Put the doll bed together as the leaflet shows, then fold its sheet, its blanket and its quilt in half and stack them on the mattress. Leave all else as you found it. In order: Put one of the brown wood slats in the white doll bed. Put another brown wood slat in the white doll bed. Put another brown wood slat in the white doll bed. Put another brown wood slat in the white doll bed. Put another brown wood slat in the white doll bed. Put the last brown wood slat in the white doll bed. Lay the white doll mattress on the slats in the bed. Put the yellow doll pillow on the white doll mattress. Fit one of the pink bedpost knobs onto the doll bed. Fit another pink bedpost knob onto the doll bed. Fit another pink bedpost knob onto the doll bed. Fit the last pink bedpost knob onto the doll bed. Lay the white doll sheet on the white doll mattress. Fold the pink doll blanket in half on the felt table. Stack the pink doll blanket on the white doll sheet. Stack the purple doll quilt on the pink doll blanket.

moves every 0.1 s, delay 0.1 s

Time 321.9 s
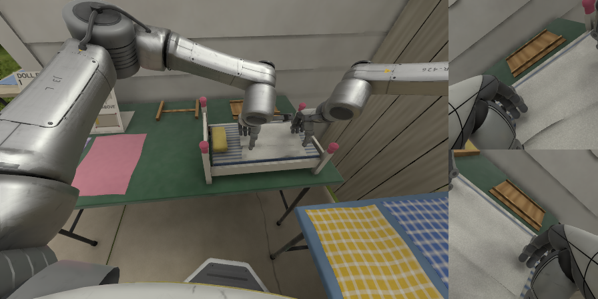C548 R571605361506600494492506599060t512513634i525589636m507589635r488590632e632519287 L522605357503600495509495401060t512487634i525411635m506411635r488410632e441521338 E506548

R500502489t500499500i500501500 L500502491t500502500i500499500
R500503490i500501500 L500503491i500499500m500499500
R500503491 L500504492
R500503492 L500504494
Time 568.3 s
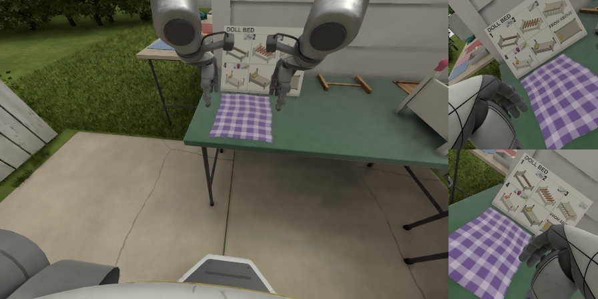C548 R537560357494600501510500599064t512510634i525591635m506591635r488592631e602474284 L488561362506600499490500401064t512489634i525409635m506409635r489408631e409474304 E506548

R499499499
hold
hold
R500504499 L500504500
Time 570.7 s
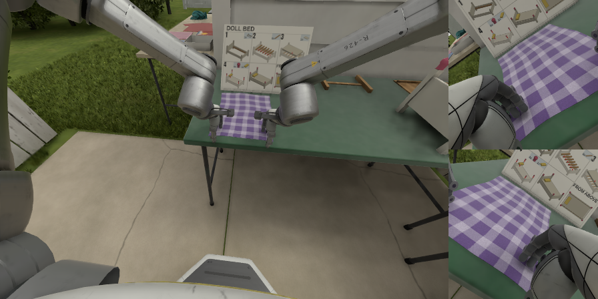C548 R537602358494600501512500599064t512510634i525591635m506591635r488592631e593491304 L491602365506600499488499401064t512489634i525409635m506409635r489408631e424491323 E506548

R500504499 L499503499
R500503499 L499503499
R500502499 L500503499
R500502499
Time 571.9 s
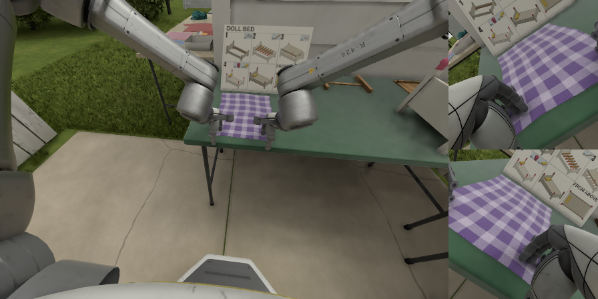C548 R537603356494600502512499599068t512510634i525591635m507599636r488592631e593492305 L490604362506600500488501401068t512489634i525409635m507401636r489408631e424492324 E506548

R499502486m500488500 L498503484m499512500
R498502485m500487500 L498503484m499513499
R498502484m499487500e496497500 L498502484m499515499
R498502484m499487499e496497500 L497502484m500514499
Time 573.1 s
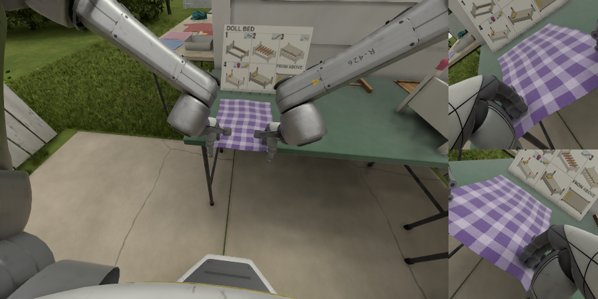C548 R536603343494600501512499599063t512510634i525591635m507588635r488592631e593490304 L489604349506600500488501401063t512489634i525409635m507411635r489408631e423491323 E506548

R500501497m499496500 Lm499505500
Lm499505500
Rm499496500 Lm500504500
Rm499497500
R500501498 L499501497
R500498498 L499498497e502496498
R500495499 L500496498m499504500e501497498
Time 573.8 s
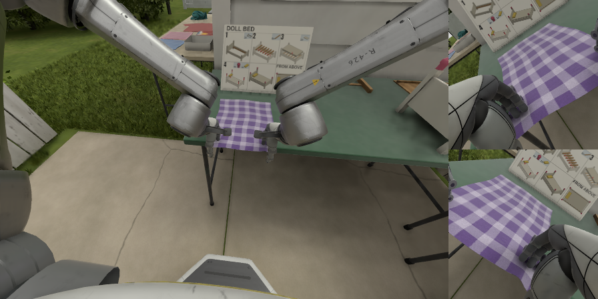C548 R536603343494600501512500599063t512510634i525591635m506589635r488592631e593490304 L488603349506600500488501401063t512489634i525409635m507410635r489408631e423490323 E506548

R501494501500501500500m500499500 L501494500500500500500m499502500e499498498
R500495502501500500500m501503500 L500494502m500497500e499498499
Rm501504500 Lm501496500e500499500
L500499500m501496500
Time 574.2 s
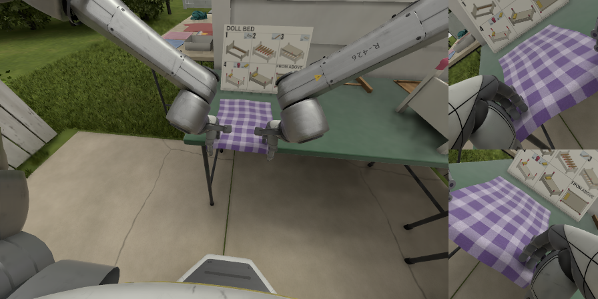C548 R536601343494600501512499599063t512511634i525591635m506589635r488592631e594489303 L489602349506600500488500401063t512489634i525409635m506412635r489408631e423489321 E506548

Rm500502500
hold
L500499499501500500500
R500499499501500499500t500501500r500497500 Li500501500r500503500
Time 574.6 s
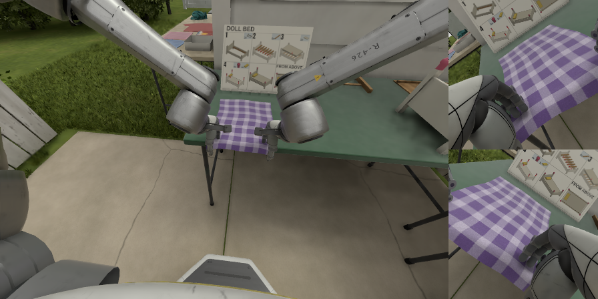C548 R536602343494600501512500599064t512511634i525591635m507591635r488592631e594488303 L489602349506600500488500401064t512489634i525409635m507409635r489408631e423489321 E506548

R500499499502500499500t500507500i500497500m500498500 L500500499502500500500t500494500i499504500m500502500
R500500499504500499500t500502500i500499500m500499500r500499500 L499500499504500500500t500499500i500502500m500501500r500501500
R501501498505501499500t500504500i500498500m500499500r500499500 L499500498505500500500t500497500i500502500m500502500r500501500
R500501498505500499500t500499500m500498500 L499501498505500499500t500501500i500500501
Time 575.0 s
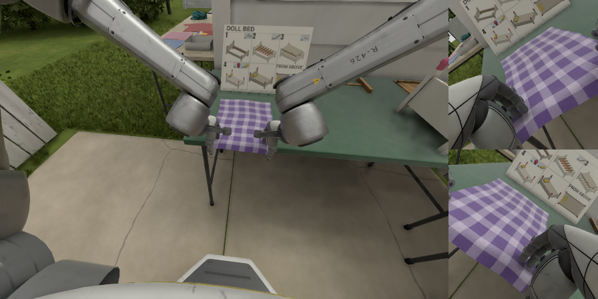C548 R536602344495600505512495599059t513514634i525590635m506590635r488590631e593489303 L488602349506600504488505401059t512486634i525412635m507410635r489410631e423489322 E506548

R500501498506500499500 L499501499506500499500i499500500
R501502498507500499500m500499500 L499502499507500500500i500500499
R501502499508500498500 L499502498508500500500i500500499
R501502498508500498500 L499502498509500500500
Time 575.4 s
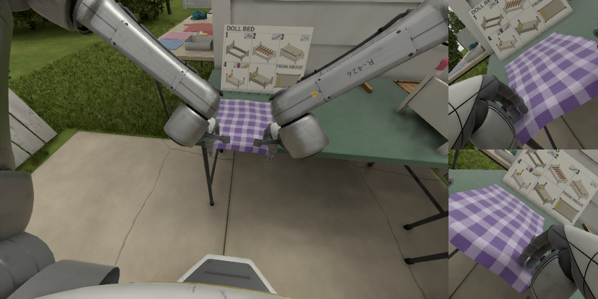C548 R536602344497599515512486598058t513514634i525589635m506588635r488589631e592491305 L488603350507599513488514402059t512487634i525412635m507411635r489411632e424491323 E506548

R500502498509500498500 L499502499510500499500i500500501
R500502499510501498500e488511512 L499503499510499499500
R501503499510501498500 L498504499510499500500
R501504499510500498500 L499503499510500500500e516513509
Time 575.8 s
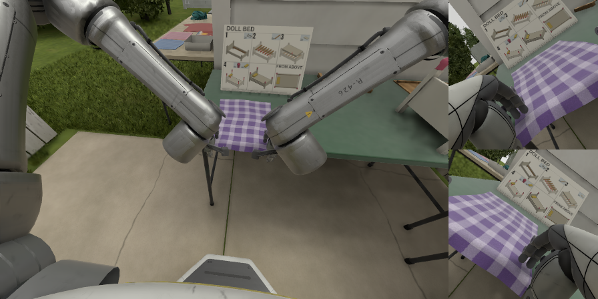C548 R537603344500596528512472595058t513514634i525589635m506588635r488589631e588494309 L488603350508596527489528405059t512487634i525412636m507411635r489411632e428495327 E506548

R501504499511500498500 L499503499511500500500
R501504499511500498500 L499504499511500500500
R501504499511500498500 L499505500511499499500
R501504499511501497500 L498504500511499499500
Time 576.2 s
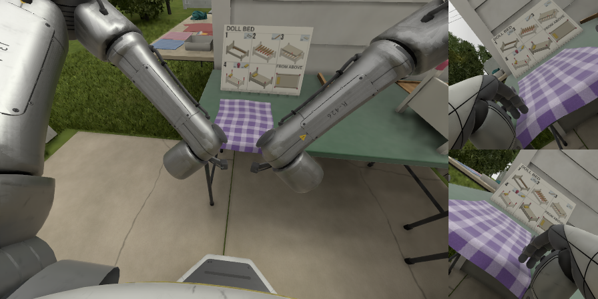C548 R537605345502590543511457590058t513514634i525589635m506588635r488589631e583501315 L487605351508590542489543410059t512487634i525412636m507411635r489411632e434501331 E506548

R501504499511501498500 L498504499511500499500
R500504500510500498500 L499504499511500499500
R501505500510500498500e479517511 L499504500510499500500e521518507
R502504500509501498500e473514510 L499504501509499500500e526513503
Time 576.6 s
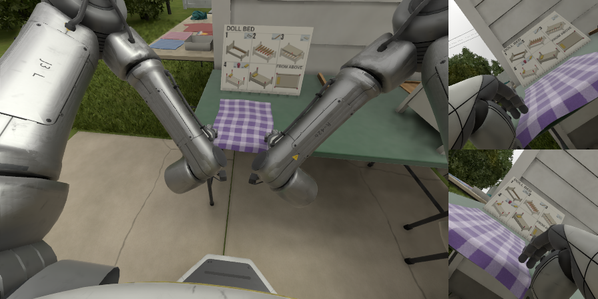C548 R538606345505583556510444582058t513514634i525589635m506588635r488589631e577510321 L487606351509582556490557418059t512487634i525412636m507411635r489411632e440510335 E506548

R501504500509501498500e475514509 L499504501509499500500e526513503
R501503500508501498500e478515508 L499504500509499500500e523514503
R501503500507501498500e479513506 L499503500508500500500e520513502
R500503500507501498500e477511505 L499502500507500500500e519511501
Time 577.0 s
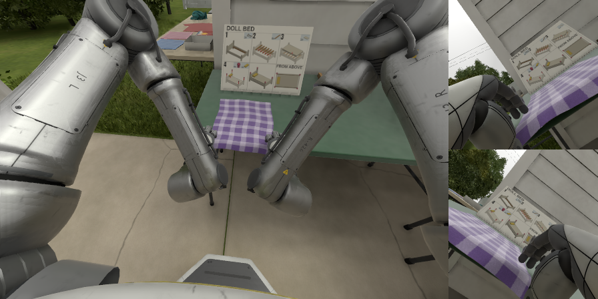C548 R539608346507575566509433574058t513514634i525589635m506588635r488589631e566516324 L486608352509574566491567426059t512487634i525412636m507411635r489411632e451516336 E506548

R500502500506500499500e473508503 L500503500506499499500e519509500
R500502500505500499500e467503501 L500503500505499500500e521508499
R500502499504501499500e461501499 L499501500504500500500e524503496
R500501499503501499500e465500498 L499500500503500500500e523500495
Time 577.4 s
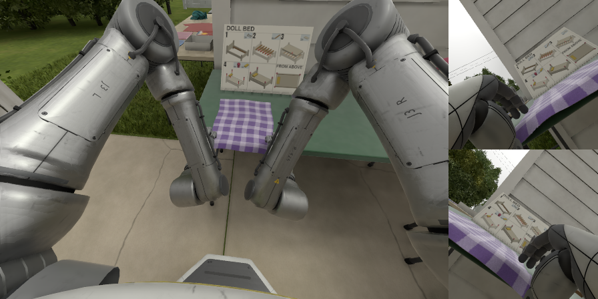C548 R539609347508569572508427568058t513514634i525589635m506588635r488589631e554519326 L486609353509569572491573432059t512487634i525412636m507411635r489411632e460520336 E506548

Re477500498 L500500499e518500494
R500500500501500500500 L500500499501499500500e513501496
hold
hold
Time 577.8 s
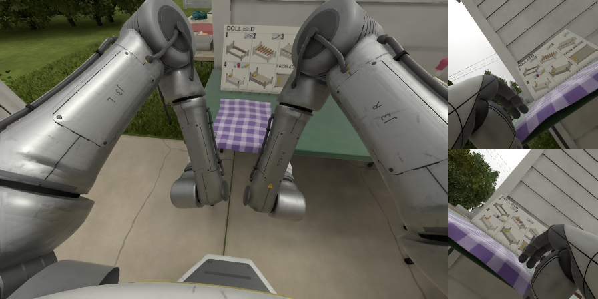C548 R539609347508567574508426566058t513514634i525589635m506588635r488589631e544519325 L486609353509567574492574434059t512487634i525412636m507411635r489411632e469520334 E506548

hold
R500500501 L501499501e503498498
R500500503 L501500503e507496497
R501500505 L501499505e508495496
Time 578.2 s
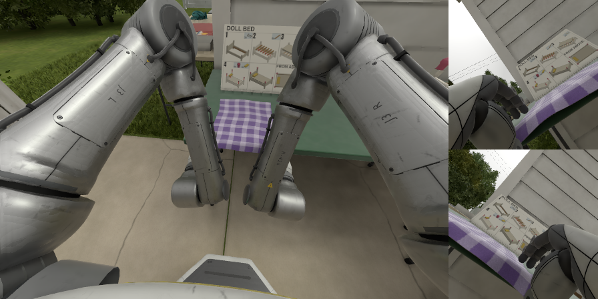C548 R539609348509567574508426566058t513514634i525589635m506588635r488589631e544519325 L486609354509567574492574434059t512487634i525412636m507411635r489411632e470519334 E506548

R501500507 L501499507e506493497
R501500508 L501499508e502495498
R501500509 L501499508
R501499508 L501499507
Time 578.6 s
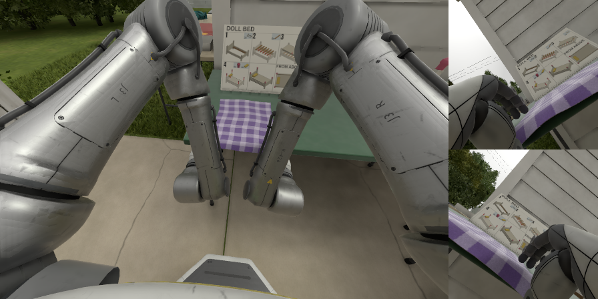C548 R539610351509567574508426566058t513514634i525589635m506588635r488589631e545518325 L486609357509567574492574434059t512487634i525412636m507411635r489411632e472517332 E506548

R501499506 L501498505
R500498503
R500498501 L500497500
R500496499 L500495500
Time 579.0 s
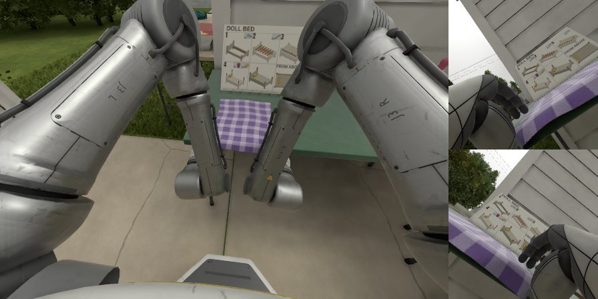C548 R540610354509567574508426566058t513514634i525589635m506588635r488589631e546517325 L487609359509567574492574434059t512487634i525412636m507411635r489411632e471516332 E506548

R500494498 L500494499
R499493496 L500493498
R499492495 L499493497
R499491495e493491496 L499492496
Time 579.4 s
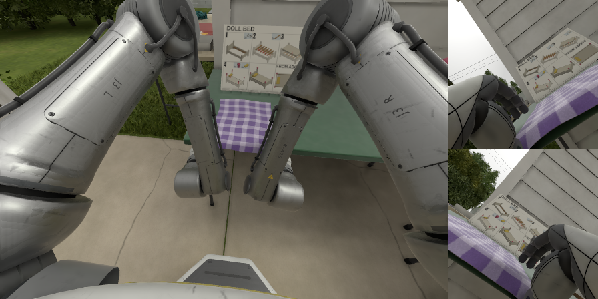C548 R540608353509567574508426566058t513514634i525589635m506588635r488589631e546515324 L487607359509567574492574434059t512487634i525412636m507411635r489411632e471514331 E506548

R499491495499500500500e489489494 L500492496499500500500
R499490496e489487494 L500492497
R500490497499500500500e491487494 L500492498499500500500
R500491498 L500492499499500501500
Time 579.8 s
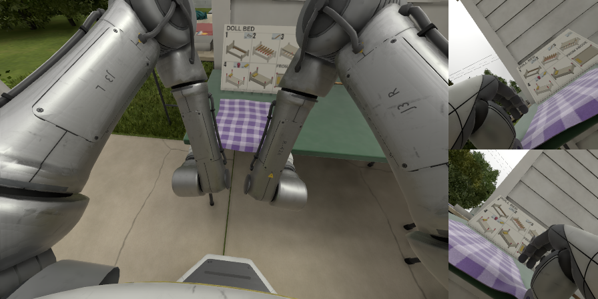C548 R539604351508568573508426567058t513514634i525589635m506588635r488589631e542510322 L487604358509568573492574433059t512487634i525412636m507411635r489411632e471510330 E506548

R500491500499500500500 L500492500499500501500
R501493501 L500493500499500500500
R500495501499501500500 L500495500499500500500
R500496500 L500497500
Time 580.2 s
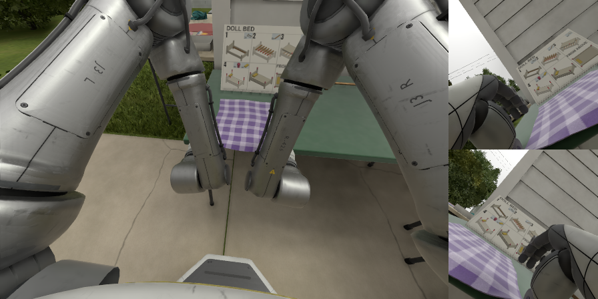C548 R539601351508569572508427568058t513514634i525589635m506588635r488589631e541505320 L487601358509569572492572432059t512487634i525412636m507411635r489411632e469505329 E506548

hold
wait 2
Rt501503500i500497500m500497500r500496500 Lt501497500i500503500m500503500r500504500
Rt501505500i500495500m500495500r500495500 Lt501495500i500505500m500505500r500505500
Ri500495500r500495500 Li500505500m500505500r500505500
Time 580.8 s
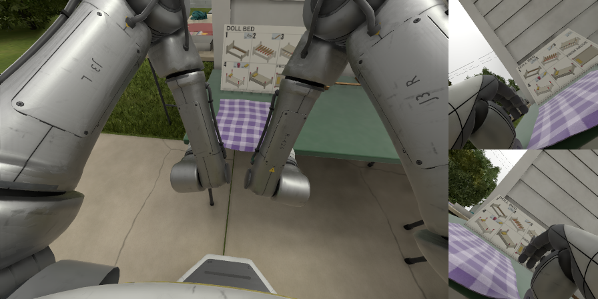C548 R539600352509569572509428569058t513514634i525589635m506588635r488589631e542504319 L487600358508569572491572431059t512487634i525412636m507411635r489411632e469504328 E506548

Rt501504500i500495500m500495500r500495500 Lt501496500i500506500m500505500r500505500
Rt501504500i500495500m500495500r500495500 Lt501496500i500506500m500505500r500505500
Ri500495500m500495500r500495500 Lt501496500i500506500m500505500r500505500
Rt500503500i500495500m500495500r500495500 Lt501496500i500507500m500505500r500506500
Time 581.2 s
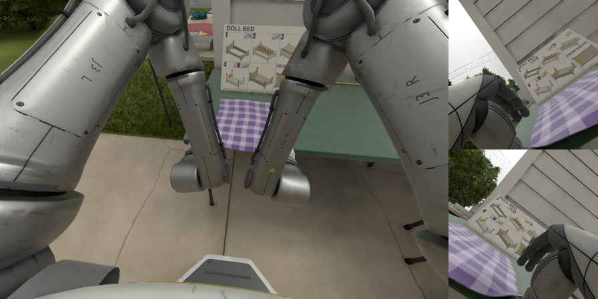C548 R539600352509569572509428569045t514520634i525581635m506581635r488581631e542504319 L487600358508569572491572431045t513481634i525420636m507419635r489419632e469504328 E506548

Rt500503500i500495500m500495500r500495500 Lt501496500i500507500m500505500r500506500
Rt500503500i500495500m500495500r500495500 Lt501496500i500507500m500505500r500506500
Rt500503500i500495500m500495500r500495500 Lt501496500i500507500m500505500r500506500
Rt501503500i500495500m500495500r500495500 Lt501496500i500507499m500505500r500506500
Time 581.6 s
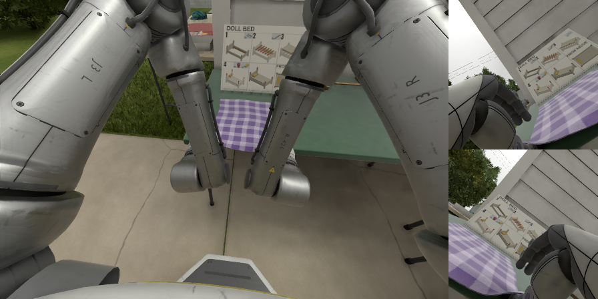C548 R539600352509569572509428569035t514523634i525575635m506574635r488574631e542504319 L487600358508569572491572431032t514476634i525429636m507426635r489427632e469504328 E506548

Rt501503500i500495500m500495500r500495500 Lt501495500i500507499m500505500r500506500
Rt501504500i500495500m500495500r500495500 Lt500499500i500506500m500505500r500506500
Ri500495500m500495500r500495500 Lt500501500i500504500m500505500r500506500
Rt501504500i500495500m500495500r500495500 Lt500501500i500505500m500505500r500506500
